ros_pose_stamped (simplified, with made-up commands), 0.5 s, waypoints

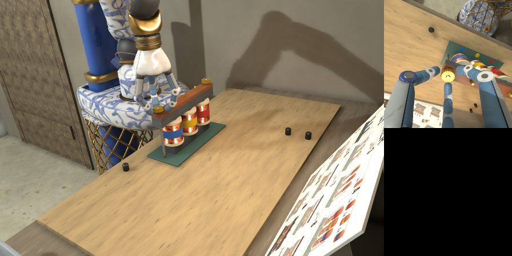R 426 -199 175, 0 0 -100, -3 100 0, 37, tips 0 -27 146, 23 14 147, -22 13 147. Base. Camera 1045 -655 498, -66 60 -46, 70 71 -9
pose: {position: {x: 0.4263, y: -0.1987, z: 0.1750}, orientation: {x: -0.013, y: 1.000, z: -0.001, w: 0.002}}
gripper: {position: 0.0368}
thumb: {thumb_x: 0.0000, thumb_y: -0.0265, thumb_z: 0.1464}
index: {index_x: 0.0230, index_y: 0.0136, index_z: 0.1468}
middle: {middle_x: -0.0224, middle_y: 0.0131, middle_z: 0.1467}
base: {forward: 0.0000, left: 0.0000, turn_left: 0.000}

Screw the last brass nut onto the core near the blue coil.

pose: {position: {x: 0.4258, y: -0.1993, z: 0.1752}, orientation: {x: -0.406, y: 0.914, z: 0.000, w: 0.002}}
gripper: {position: 0.0370}
thumb: {thumb_x: 0.0000, thumb_y: -0.0258, thumb_z: 0.1466}
index: {index_x: 0.0234, index_y: 0.0136, index_z: 0.1469}
middle: {middle_x: -0.0227, middle_y: 0.0133, middle_z: 0.1468}
base: {forward: -0.0001, left: 0.0004, turn_left: 0.000}
